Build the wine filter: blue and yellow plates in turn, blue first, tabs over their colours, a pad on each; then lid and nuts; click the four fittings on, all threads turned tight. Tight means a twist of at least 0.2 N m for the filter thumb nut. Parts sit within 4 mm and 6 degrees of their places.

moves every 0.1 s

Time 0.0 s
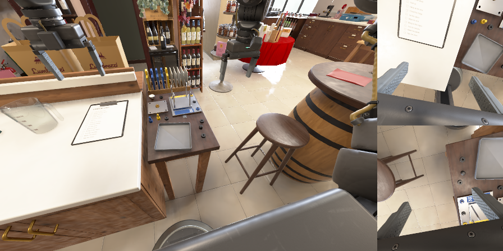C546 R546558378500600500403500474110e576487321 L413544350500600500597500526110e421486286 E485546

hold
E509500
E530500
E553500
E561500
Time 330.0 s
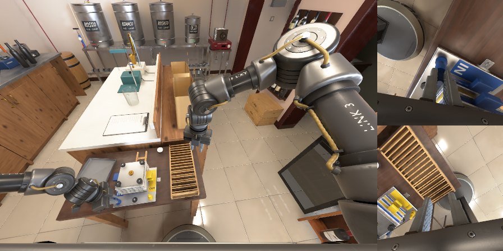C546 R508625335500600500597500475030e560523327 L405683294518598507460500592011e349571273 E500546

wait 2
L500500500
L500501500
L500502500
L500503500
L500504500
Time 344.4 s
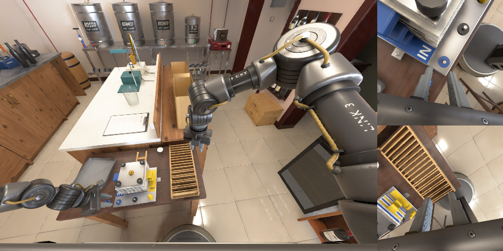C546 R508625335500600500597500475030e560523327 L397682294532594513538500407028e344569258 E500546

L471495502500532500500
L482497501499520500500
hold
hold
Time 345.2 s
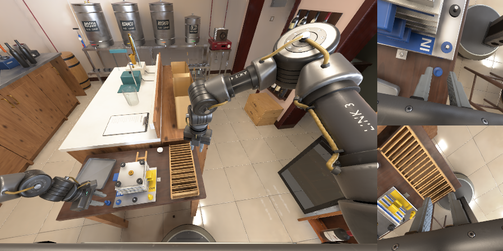C546 R508625335500600500597500475030e560523327 L390681294534594505515500401028e343567258 E500546

L500501499
hold
hold
hold
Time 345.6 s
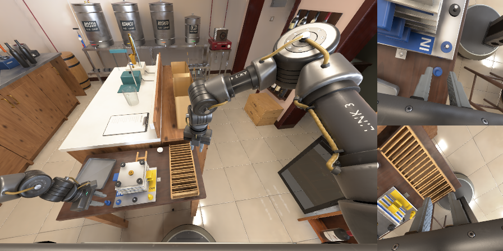C546 R508625335500600500597500475030e560523327 L390681294534594505515500401028e343567258 E500546

hold
hold
hold
hold
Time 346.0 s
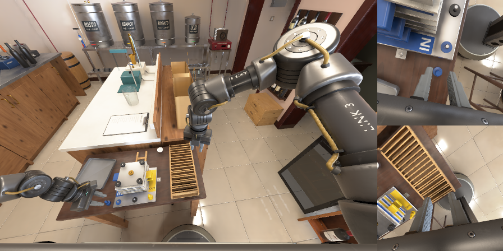C546 R508625335500600500597500475030e560523327 L390681294534594505515500401028e343567258 E500546

hold
L500506500
L501512501
L501517501500501500500
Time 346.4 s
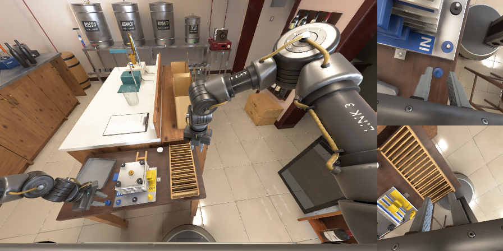C546 R508625335500600500597500475030e560523327 L390684294534594505515500401028e344568259 E500546

L500519500
L500518500
L500516499
L500511500
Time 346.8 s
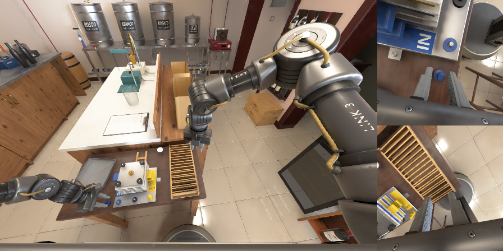C546 R508625335500600500597500475030e560523327 L390691294534594504514500401028e346573263 E500546

L500508499
hold
hold
hold
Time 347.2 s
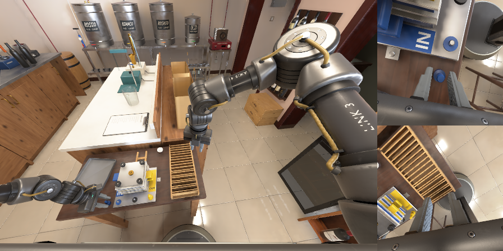C546 R508625335500600500597500475030e560523327 L390692294534594505514500401028e346574263 E500546

L500500500500500500472
hold
hold
hold
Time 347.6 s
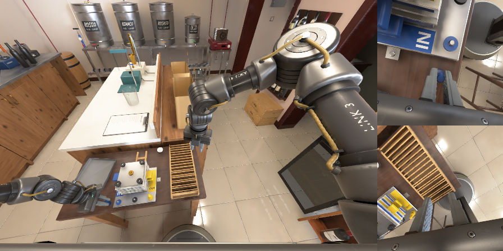C546 R508625335500600500597500475030e560523327 L390692294534594505514500401011e346574263 E500546

hold
hold
hold
hold
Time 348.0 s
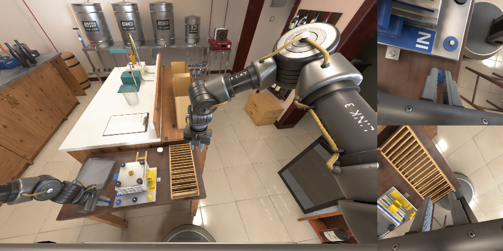C546 R508625335500600500597500475030e560523327 L390692294534594505514500401011e346574263 E500546

hold
L501489500501498500500
L503479500501494500500
L510475501500479500500
